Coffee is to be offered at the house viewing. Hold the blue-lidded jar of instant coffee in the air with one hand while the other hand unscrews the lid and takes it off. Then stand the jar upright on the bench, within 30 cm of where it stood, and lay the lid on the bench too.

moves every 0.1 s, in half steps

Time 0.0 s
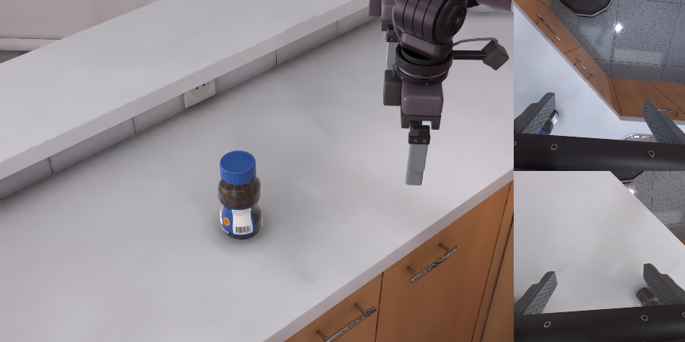C541 R549691541500600500489500401110e624619560 L542670449500600500489500401110e613610418

R503498499 L503500499
L495514507500500506500
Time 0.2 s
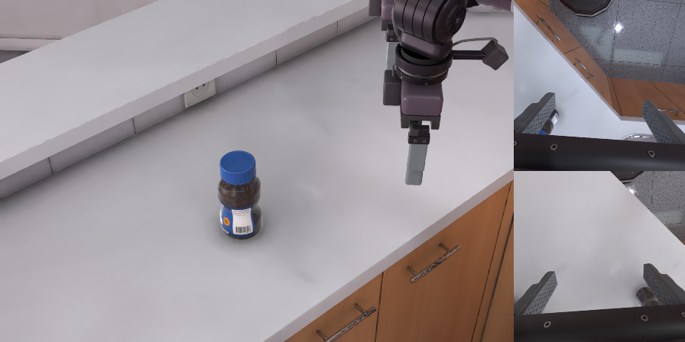C541 R549691541500600500489500401110e624619560 L542671449499600500489500401110e613610418

L485534524503502516500e485510458
L472552543506502525500e475522446
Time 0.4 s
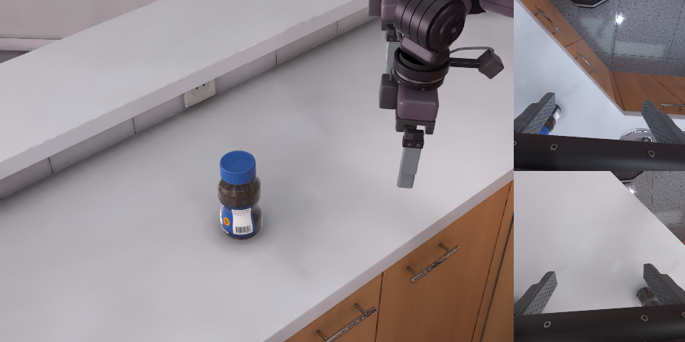C541 R549691541500600500489500401110e624619560 L539675453492600501488500401110e612611413

L462566556507502534500e458534451
L457574565507502539500e452540463
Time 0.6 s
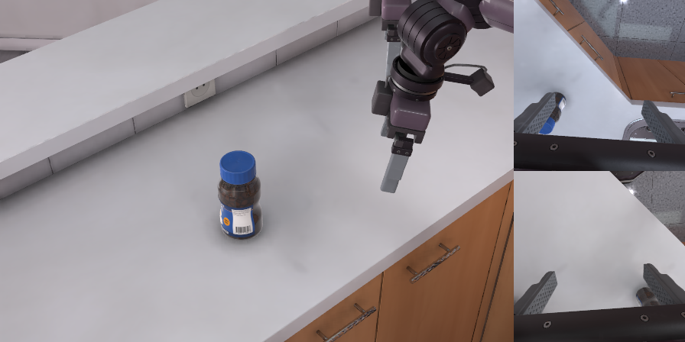C541 R549691541500600500489500401110e624619560 L535683459479598503487500401110e608615407

L456576569507504539500e450544480
L457574572509504539500e442554489
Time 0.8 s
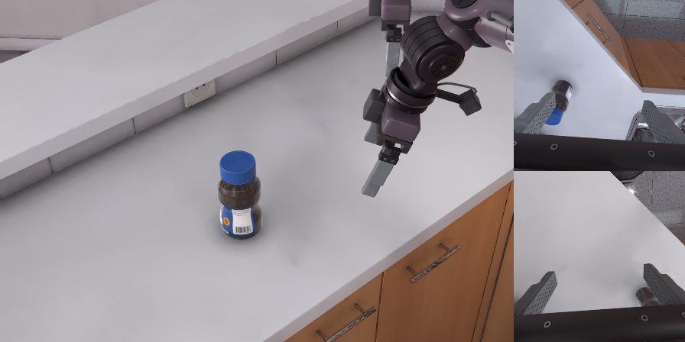C541 R549691541500600500489500401110e624619560 L530692467466594505486500401110e603619405

L457574570509504539500e439562499
L458574568507504539500e447556517
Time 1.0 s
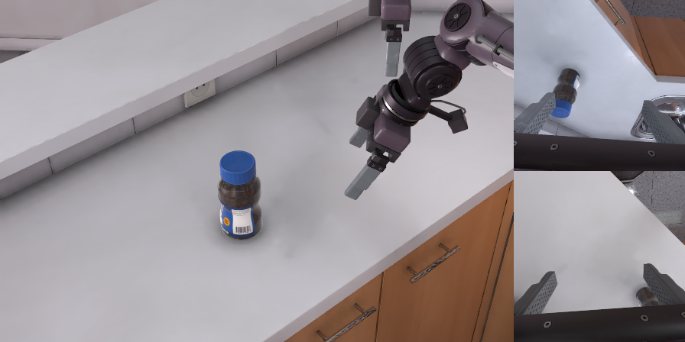C541 R549691541500600500489500401110e624619560 L525700475453588509484501401110e596625404

L457574565507502539500e449556530
L459572566507504539500e443572533
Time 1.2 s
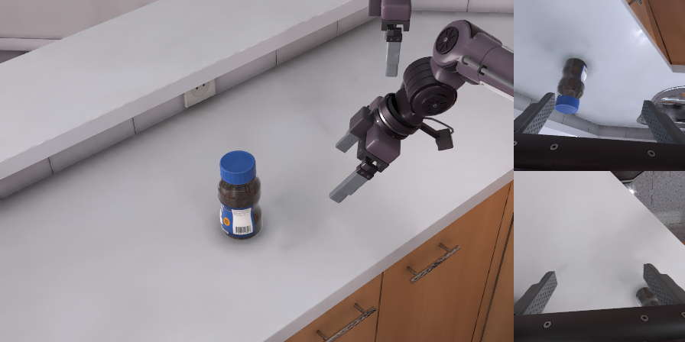C541 R549691541500600500489500401110e624619560 L520708482441580511484501401110e591631408

L459572566507504539500e441590532
L458572563506504541500e445602533
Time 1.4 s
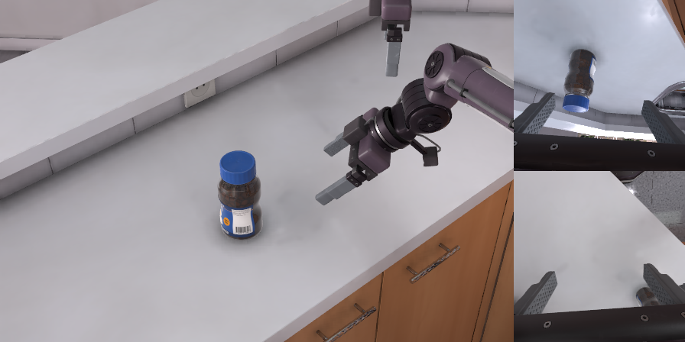C541 R549691541500600500489500401110e624619560 L513718491428567514481501402110e582646413

L458570557506504541500e453606530
L456570550507504539500e461612524
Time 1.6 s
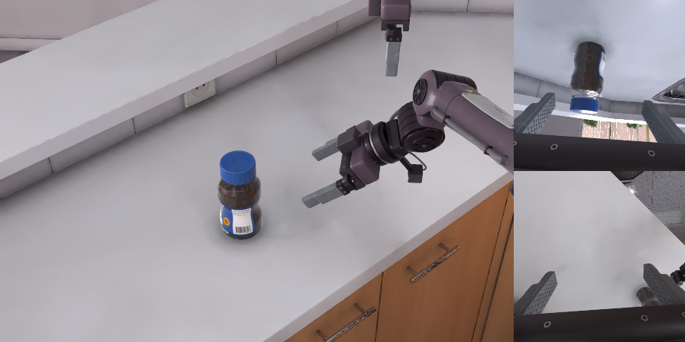C541 R549691541500600500489500401110e624619560 L510723496421559517480501402110e580651414

L453572542507502534500e475606523
L457568531504502529500e487582525
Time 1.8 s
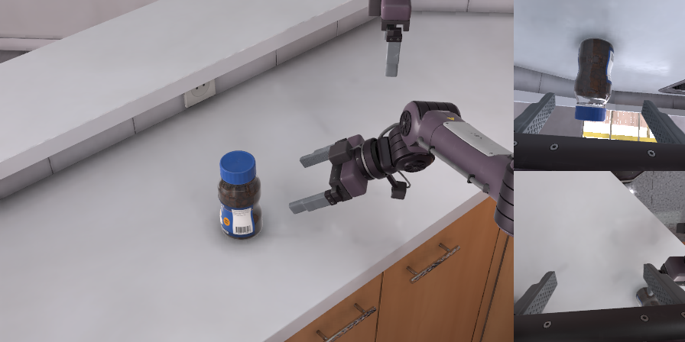C541 R549691541500600500489500401110e624619560 L504732500415549518480501402110e577663417

L464554517504502525500
L478532507503502516500
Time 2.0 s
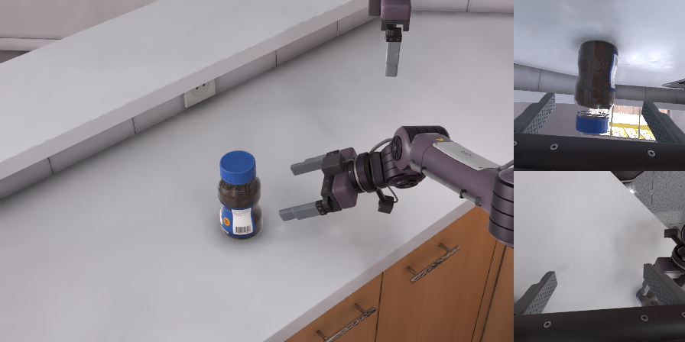C541 R549691541500600500489500401110e624619560 L500737502411542519480500402110e576668419

L493512502
hold
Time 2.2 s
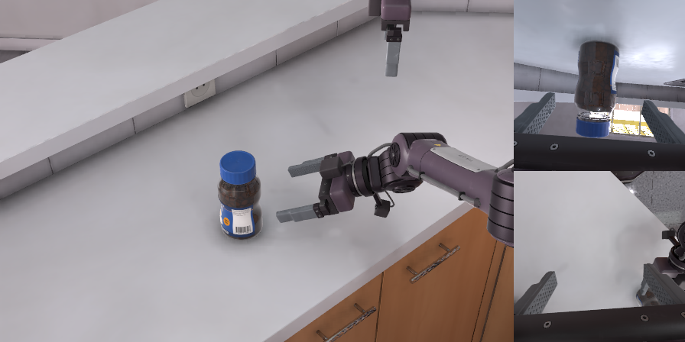C541 R549691541500600500489500401110e624619560 L500738502411541519479500402110e576669420

hold
hold
hold
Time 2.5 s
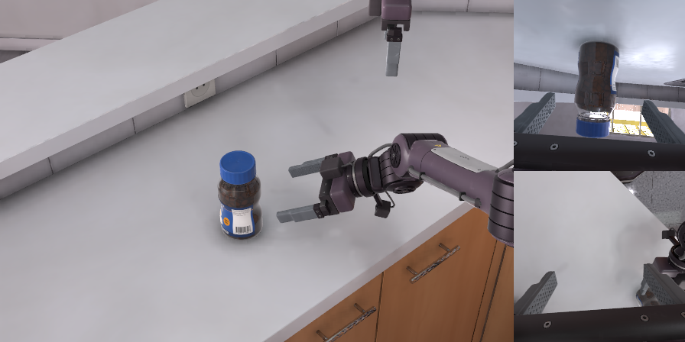C541 R549691541500600500489500401110e624619560 L500738502411541519479500402110e576669420

hold
L501498496
hold
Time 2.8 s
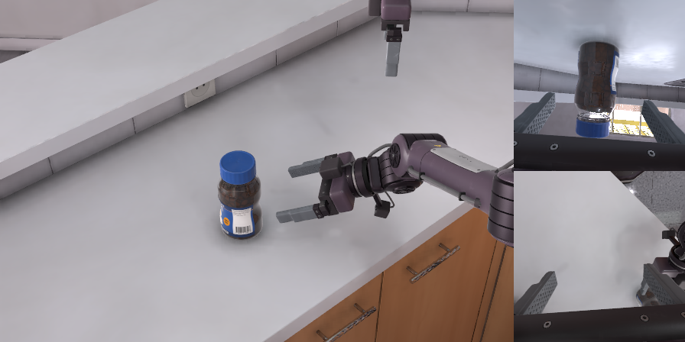C541 R549691541500600500489500401110e624619560 L500738502411541519479500402110e576669420

L503498497
hold
hold
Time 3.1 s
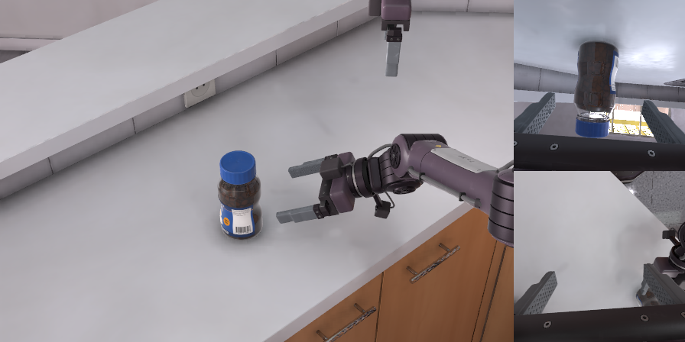C541 R549691541500600500489500401110e624619560 L500738502411541519479500402110e576669420

L479510505
L453524513
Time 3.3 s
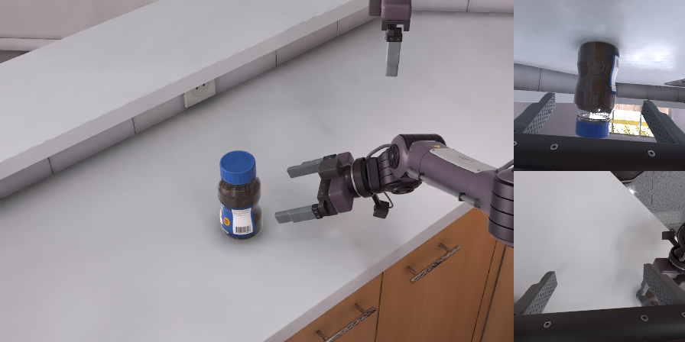C541 R549691541500600500489500401110e624619560 L498739502411541519479500402110e576670421

R503500499 L438536518e506532553
L431538519500500500496
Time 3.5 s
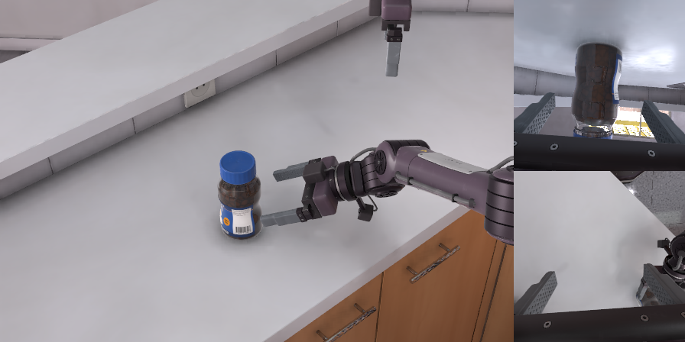C541 R549691541500600500489500401110e624619560 L491743504411541519479500402110e576673426

L437532520
L450526516500502500485
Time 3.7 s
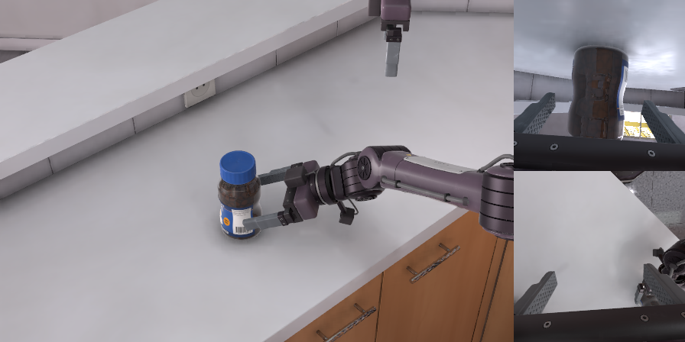C541 R549691541500600500489500401110e624619560 L483747507411541519479500402110e577678433

L461518509
L469514504
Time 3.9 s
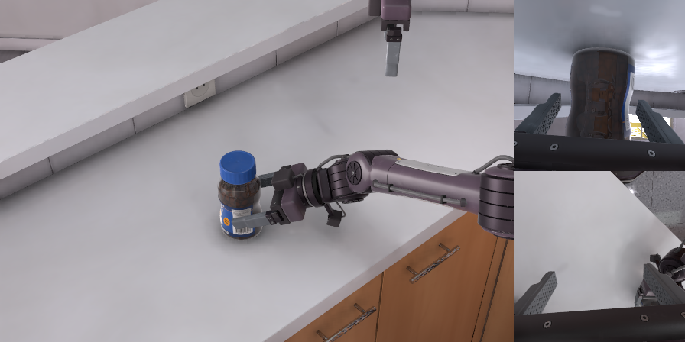C541 R549691541500600500489500401110e624619560 L478749508411541519479500402095e578683437

L485508501
L498500499
